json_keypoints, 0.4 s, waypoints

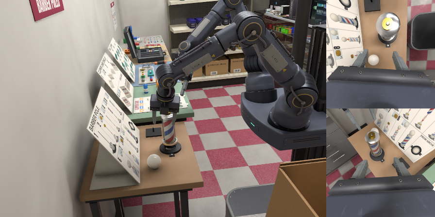R 511 -61 1026, 40 57 -72, 83 -56 0, 69. L 580 133 983, 8 -32 -95, -98 15 -14, 66. Base. Camera 628 1132 1504, -4 -91 -42, -99 9 -8
{"right": {"points": [463.5, -129.8, 1111.8, 474.1, -35.7, 1025.6, 547.9, -86.0, 1026.0]}, "left": {"points": [569.9, 170.5, 1096.4, 537.9, 139.0, 977.1, 622.0, 126.3, 988.8]}, "base": [0.0, 0.0, 0.000]}

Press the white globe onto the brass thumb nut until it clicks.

{"right": {"points": [463.5, -129.6, 1111.8, 474.1, -35.6, 1025.6, 547.8, -85.9, 1026.0]}, "left": {"points": [565.6, 224.6, 1049.5, 547.4, 160.4, 940.0, 635.2, 177.3, 952.7]}}
